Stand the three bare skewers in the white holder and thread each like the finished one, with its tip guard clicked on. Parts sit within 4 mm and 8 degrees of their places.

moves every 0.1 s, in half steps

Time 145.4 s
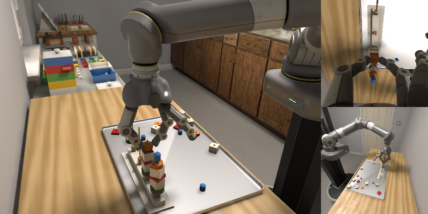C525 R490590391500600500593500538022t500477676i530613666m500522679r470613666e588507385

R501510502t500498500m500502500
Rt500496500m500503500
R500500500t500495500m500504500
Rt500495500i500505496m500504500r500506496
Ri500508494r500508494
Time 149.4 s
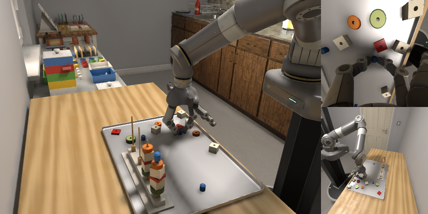C525 R518622460500600500591500541012t500481675i530623659m500516678r470622659e573502396

R499458498i500492506m500491497r500492506
R494438479i500492506m500492497r500492506e536474493
R483436451i500492506m500493497r500492506
R473442427i500492505m500492497r500492505
R468448418499502498500i500492505r500492505
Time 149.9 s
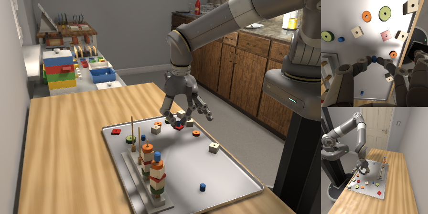C525 R514607450500600500591500541011t500481675i530610668m500516678r470610668e584496394

R466452416i500492505r500492505
R465454414500502500500i500492505r500492505
R467456414i500493504r500492504
R469456413
R468456416
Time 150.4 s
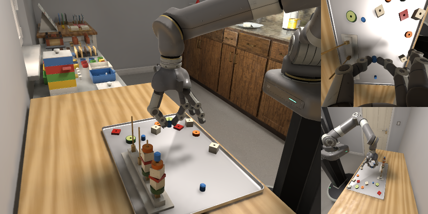C525 R505594426500600500592500540011t500481675i530599675m500516678r470598675e592496389

R468454418i500498501r500497501
R468454416498502501500
R468454416
R468456416
R468456416
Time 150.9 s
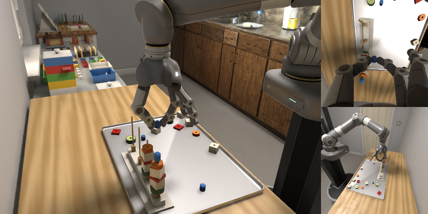C525 R496581402500600500592500539011t500481675i530598676m500516678r470595676e593498388

R471468427500502500500
R480492448
R489508470
R494506487t500504499m500493498
Rt500503499i500502498m500496498r500504498
